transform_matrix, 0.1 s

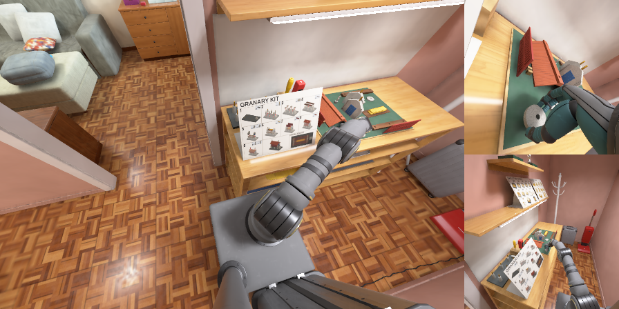R 382 -555 45, 0 0 -100, 74 -68 0, 39, tips 12 14 104, 18 66 105, 3 65 105. Base. Head -15 58. Camera 6 139 715, 51 -14 -85, -26 -97 0
matrix: 0.677 0.736 -0.003 0.382 0.736 -0.678 -0.004 -0.555 -0.005 0.001 -1.000 0.045; gripper: 0.039; thumb: 0.012 0.014 0.104; index: 0.018 0.066 0.105; middle: 0.003 0.065 0.105
base: 0.000 0.000 0.000
head: -0.261 1.011

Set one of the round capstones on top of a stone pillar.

matrix: 0.618 0.786 -0.002 0.390 0.786 -0.618 -0.004 -0.531 -0.004 0.001 -1.000 0.102; gripper: 0.025; thumb: 0.013 0.026 0.102; index: 0.018 0.057 0.104; middle: 0.004 0.061 0.104
